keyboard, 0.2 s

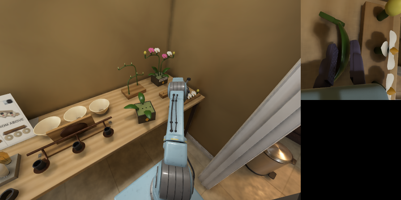R 354 653 861, 65 66 36, 71 -36 -61, 21. Camera 695, 0 66 75, 100 0 0

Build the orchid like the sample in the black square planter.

> d11 f13 w7
